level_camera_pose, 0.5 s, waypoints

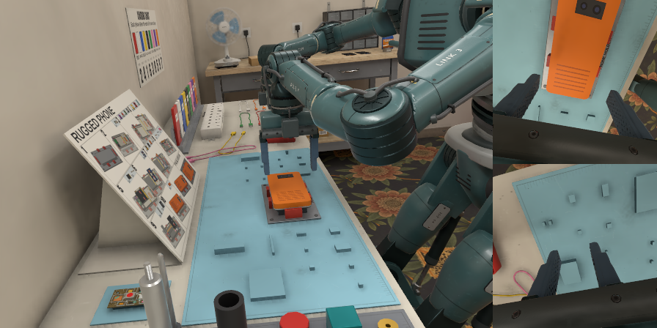R 60 315 1104, 0 100 0, 3 0 -100, 40. L 65 307 782, -1 100 0, 100 1 3, 90. Base. Camera 408, -3 35 94, 100 9 0
R515579526500600500503500400040 L516577445499600500600501503090 B500500500

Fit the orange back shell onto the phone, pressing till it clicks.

L521569420500600500600500503090
